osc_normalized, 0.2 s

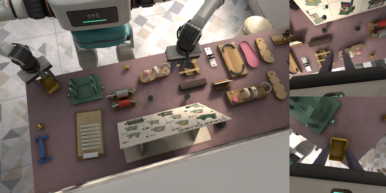R 308 -280 42, 1 0 -100, 57 -82 0, 57. L 380 330 162, 0 0 -100, 0 -100 0, 32. Base. Camera 776 85 999, -32 9 -94, 16 99 4

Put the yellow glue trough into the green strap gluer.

[0.015, 0.052, 0.266, 0.001, 0.010, 0.085, 0.18, 0.000, 0.000, 0.000, 0.000, 0.000, 0.000, 0.51, 0.000, 0.000, 0.000]
